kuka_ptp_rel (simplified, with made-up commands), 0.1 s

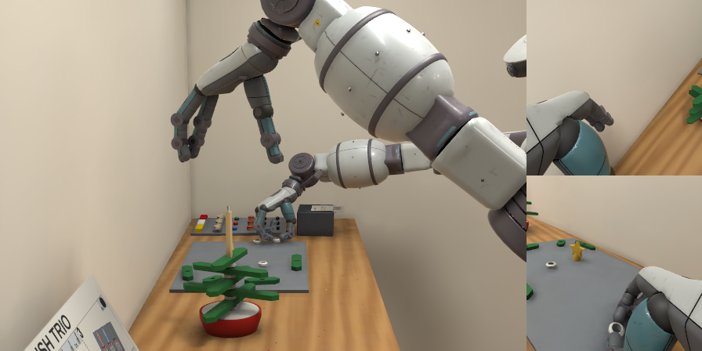R joints 110 45 -86 51 132 -63 -46, 909 -344 15, -19 34 -92, 73 68 10, 8, tips 24 36 133, 27 75 136, 9 54 88. L joints 55 90 15 98 90 -92 8, 575 643 422, 0 0 -100, -100 0 0, 119, tips 21 14 152, 30 -130 154, 6 -130 154. Torso joints 364. Base. Camera 59 1730 585, 39 -91 -17, -92 -39 -1

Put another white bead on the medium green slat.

R: PTP_REL {A1 0.98, A2 0.23, A3 -0.53, A4 1.78, A5 -0.14, A6 0.13, A7 1.16}
R: GRIP(0.0)
R: SET_thumb({thumb_x -0.3, thumb_y -1.7, thumb_z 0.4})
R: SET_index({index_x 0.0, index_y 1.0, index_z 0.2})
R: SET_middle({middle_x -0.1, middle_y 0.0, middle_z -1.1})
L: PTP_REL {A1 -0.05, A2 0.15, A3 -0.07, A4 -0.03, A5 0.12, A6 0.14, A7 0.00}
